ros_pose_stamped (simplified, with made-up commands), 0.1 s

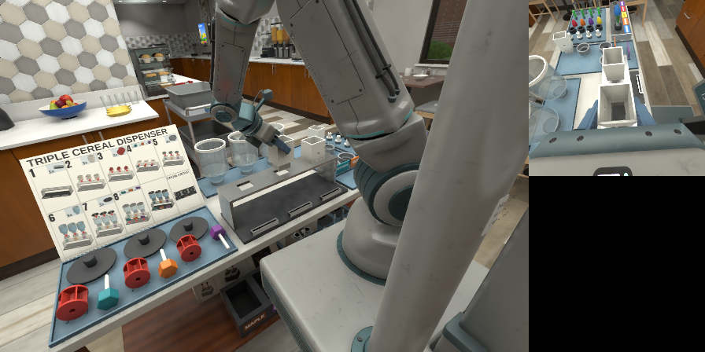R 444 -3 209, 7 -70 -71, -100 -9 -1, 54. Base. Camera -144 337 502, 78 -37 -50, -46 -88 -7
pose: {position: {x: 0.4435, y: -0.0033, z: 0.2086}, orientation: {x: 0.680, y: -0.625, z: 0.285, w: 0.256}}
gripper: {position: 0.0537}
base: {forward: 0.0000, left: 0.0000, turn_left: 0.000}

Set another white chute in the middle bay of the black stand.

pose: {position: {x: 0.4445, y: -0.0042, z: 0.2045}, orientation: {x: 0.680, y: -0.625, z: 0.285, w: 0.256}}
gripper: {position: 0.0453}
